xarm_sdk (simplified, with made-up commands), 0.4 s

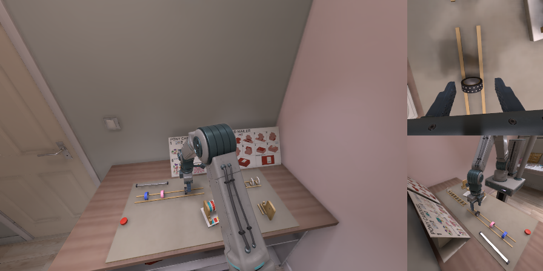R 565 122 87, -1 -1 -100, -100 2 1, 60. Base. Camera 13 134 739, 85 -16 -50, -18 -98 0
arm.set_servo_cartesian([565.4, 121.6, 86.9, 179.6, -0.4, -91.0])
arm.set_gripper_position(462)
base.move(0.0, 0.0, 0.0)

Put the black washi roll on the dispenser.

arm.set_servo_cartesian([570.8, 129.1, 78.5, 179.9, -0.2, -91.1])
base.move(0.1, 0.0, 0.0)
